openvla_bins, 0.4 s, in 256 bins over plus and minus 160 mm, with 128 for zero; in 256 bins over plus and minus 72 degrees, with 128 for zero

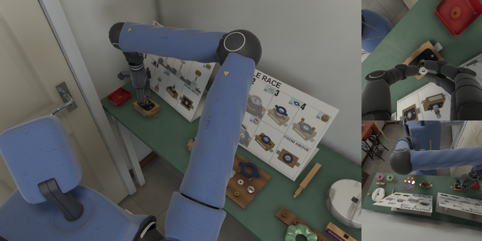R -163 -98 1233, 7 65 76, -2 -76 65, 11, tips 0 -18 158, 15 14 159, -15 17 160. Base. Camera 930, -6 -65 -76

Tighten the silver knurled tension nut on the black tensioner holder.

130 128 128 123 80 73 40 128 125 128 128 134 128 128 130 128 128 128 128
